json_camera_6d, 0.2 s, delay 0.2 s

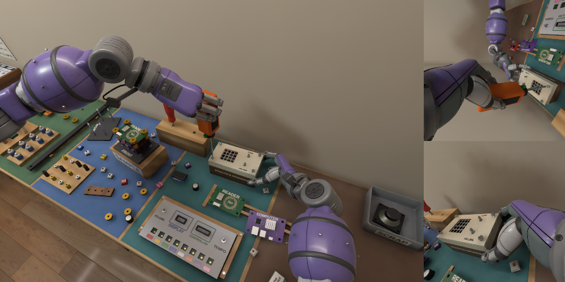R 130 88 713, -71 22 67, 35 -71 61, 74, tips 15 4 125, 23 93 126, 6 92 125, -10 41 57. L -19 -74 568, 49 7 87, -74 -50 45, 36, tips 19 -25 128, 22 -76 129, 3 -75 131, -17 -72 125. Base. Camera 630, -7 -67 -74
{"right": {"position": [0.130, 0.088, 0.713], "rotation": [-0.608, -0.670, -0.425, 0.355, -0.709, 0.610], "gripper": 0.074, "thumb": [0.015, 0.004, 0.125], "index": [0.023, 0.093, 0.126], "middle": [0.006, 0.092, 0.125], "ring": [-0.010, 0.041, 0.057]}, "left": {"position": [-0.019, -0.074, 0.568], "rotation": [-0.461, 0.866, 0.193, -0.742, -0.495, 0.452], "gripper": 0.036, "thumb": [0.019, -0.025, 0.128], "index": [0.022, -0.076, 0.129], "middle": [0.003, -0.075, 0.131], "ring": [-0.017, -0.072, 0.125]}, "base": [0.000, 0.000, 0.000]}

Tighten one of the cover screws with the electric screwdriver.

{"right": {"position": [0.130, 0.087, 0.712], "rotation": [-0.609, -0.670, -0.425, 0.355, -0.709, 0.609], "gripper": 0.059, "thumb": [0.018, 0.052, 0.114], "index": [0.022, 0.068, 0.125], "middle": [0.006, 0.069, 0.122], "ring": [-0.010, 0.041, 0.057]}, "left": {"position": [-0.019, -0.068, 0.576], "rotation": [-0.460, 0.866, 0.194, -0.742, -0.495, 0.452], "gripper": 0.021, "thumb": [0.014, -0.065, 0.114], "index": [0.022, -0.062, 0.128], "middle": [0.004, -0.060, 0.127], "ring": [-0.014, -0.058, 0.122]}, "base": [0.000, 0.000, 0.000]}
